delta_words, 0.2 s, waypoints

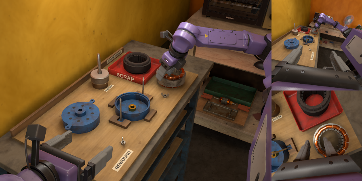R 122 612 968, -27 92 28, 70 -1 71, 46. L -98 461 436, 44 28 85, 89 -3 -45, 94. Camera 682, 1 58 81, 100 -2 0

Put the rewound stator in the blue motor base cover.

R down 19 near 1 tipaway 0 L right 0
